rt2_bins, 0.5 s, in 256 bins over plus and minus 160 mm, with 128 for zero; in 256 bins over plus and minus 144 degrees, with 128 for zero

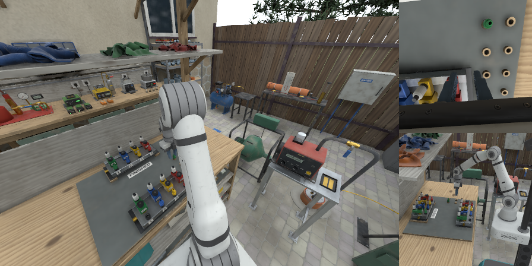R 548 -114 158, 0 0 -100, 17 -99 0, 28. Base. Camera -6 98 728, 65 -49 -58, -60 -80 0

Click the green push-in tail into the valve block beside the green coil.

0 192 95 90 128 128 128 189 128 128 128
